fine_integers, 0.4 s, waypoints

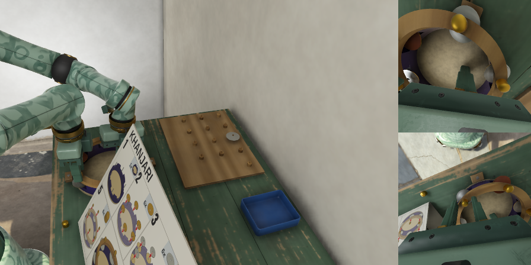R 437 85 64, 0 0 -100, -31 95 0, 32. L 510 190 14, -7 -11 -99, 83 55 -12, 0. Base. Camera 781 -471 676, -6 78 -62, 99 13 6
43717,8479,6376,4925,-31011,-53,3208,51040,18969,1392,-14743,-27523,2102,0,0,0,0

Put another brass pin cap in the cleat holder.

43856,8478,6332,4929,-31001,-58,8,51070,18978,352,-14746,-27511,2153,0,1,3,-3
